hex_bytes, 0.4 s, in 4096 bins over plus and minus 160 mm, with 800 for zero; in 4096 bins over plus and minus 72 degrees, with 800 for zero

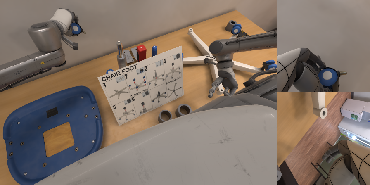R 368 575 266, -49 35 -80, 83 46 -30, 80, tips 11 3 134, 26 99 135, 7 99 135, -11 44 71. L -316 424 578, -23 80 56, -25 50 -83, 33, tips 14 -23 134, 26 -79 136, 6 -65 133, -11 -47 60. Base. Camera 732, 0 88 47, 100 0 0

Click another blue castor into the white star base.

7FE7FB8038008008003B38008008008008008008008008008008008007F8805802800800800D368007F47FF8008008008008008008008008007FB7C2800
